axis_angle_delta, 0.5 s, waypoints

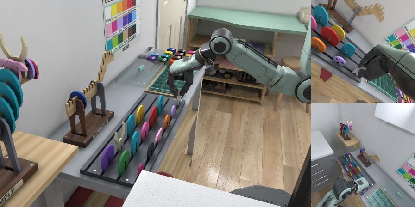R 495 2 59, 3 -14 -99, 99 -9 5, 2, tips 19 45 148, 30 65 150, 8 65 150, -13 49 76. Base. Camera 343 1002 580, 21 -84 -50, -97 -26 3

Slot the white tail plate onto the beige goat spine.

position: 4.0 4.8 8.2; rotation: -0.01 0.01 1.00 17.6; gripper: 0.0; thumb: 0.1 1.1 -0.3; index: -0.1 -0.4 -0.1; middle: 0.0 -0.5 -0.2; ring: 0.0 0.1 -0.5
base: 0.0 0.0 0.0
